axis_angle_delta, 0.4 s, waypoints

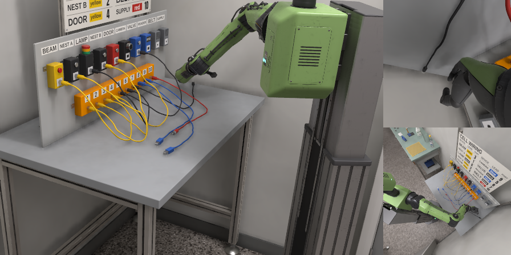R 280 -779 89, -11 -99 4, 62 -10 -78, 11, tips 17 29 106, 17 66 108, 6 43 74, -10 41 66. Base. Camera 460 1210 676, -10 -91 -40, -99 8 6

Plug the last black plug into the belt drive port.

position: -0.5 -4.2 -2.2; rotation: 0.57 -0.79 -0.24 26.4; gripper: 1.1; thumb: 0.0 0.0 0.0; index: 0.0 0.0 0.0; middle: 0.0 0.1 -0.1; ring: 0.0 0.0 0.0
base: 0.0 0.0 0.0
